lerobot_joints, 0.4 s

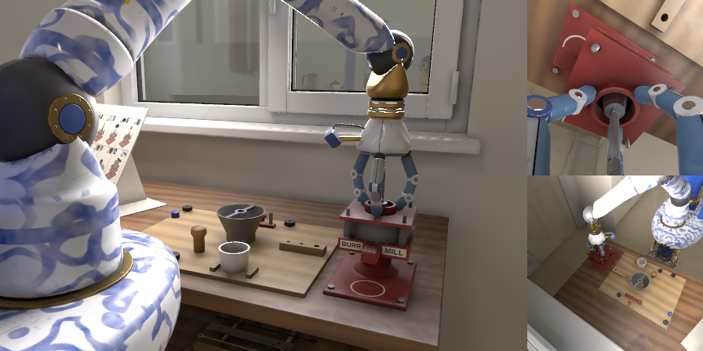R joints 6 44 -37 89 30 57 -52, 504 -268 132, 0 0 -100, 100 1 0, 47, tips 0 -31 146, 26 16 146, -28 16 146. Torso joints 530. Camera -244 -387 352, 89 41 -23, 42 -91 0
{"j1.pos": 6.5, "j2.pos": 44.2, "j3.pos": -36.9, "j4.pos": 88.6, "j5.pos": 29.6, "j6.pos": 57.2, "j7.pos": -52.4, "grip.pos": 33, "thumb_x.pos": 0.0, "thumb_y.pos": -31.5, "thumb_z.pos": 145.7, "index_x.pos": 26.4, "index_y.pos": 15.9, "index_z.pos": 145.7, "middle_x.pos": -27.7, "middle_y.pos": 16.0, "middle_z.pos": 146.0, "t1.pos": 529.9}

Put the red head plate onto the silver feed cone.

{"j1.pos": 6.5, "j2.pos": 44.2, "j3.pos": -36.9, "j4.pos": 88.4, "j5.pos": 29.5, "j6.pos": 57.5, "j7.pos": -52.3, "grip.pos": 44, "thumb_x.pos": 0.0, "thumb_y.pos": -39.6, "thumb_z.pos": 146.0, "index_x.pos": 34.4, "index_y.pos": 20.2, "index_z.pos": 146.2, "middle_x.pos": -34.8, "middle_y.pos": 20.3, "middle_z.pos": 146.4, "t1.pos": 529.7}
